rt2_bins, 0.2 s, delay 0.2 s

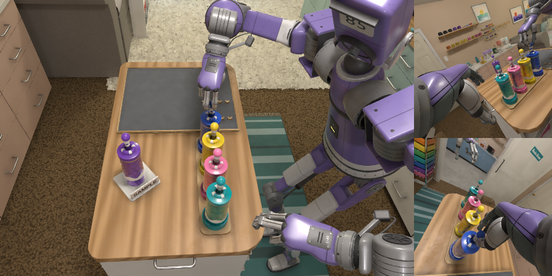R 423 -95 221, 1 0 -100, 50 87 0, 19, tips 14 28 125, 25 61 126, 6 63 126, -10 43 56. L 381 321 224, 21 -36 -91, -80 47 -37, 85, tips 15 4 124, 24 -97 125, 7 -97 125, -10 -40 66. Base. Camera 622 542 849, -18 -62 -76, -97 23 5

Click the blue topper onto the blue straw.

0 128 128 139 128 128 128 115 127 120 128 128 136 128 128 137 128 128 128 130 128 128 128 128 128 128 28 128 128 128 128 128 128 128 128 128 128 128 128 128 128 128
